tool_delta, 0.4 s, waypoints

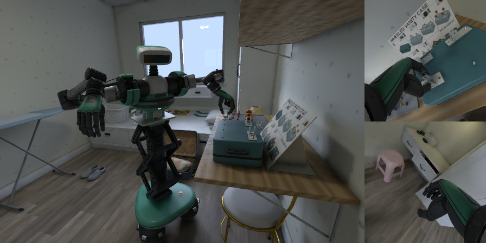R -320 220 616, 1 100 0, 9 0 -100, 42, tips 15 18 125, 21 75 125, 4 76 125, -12 76 122, -28 78 109. L 251 274 1014, 1 100 -1, -96 1 28, 20, tips 14 -29 124, 24 -64 125, 8 -64 126, -10 -43 56, -22 -41 51. Base. Camera 1336, -1 30 95, 100 4 0

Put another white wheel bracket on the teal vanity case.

R500500500500500500501t500500499i500500500m500500500r500500500l500500500 L500505509500500500485t504472490i498513495m498515494r500500500l501500500 B500500500
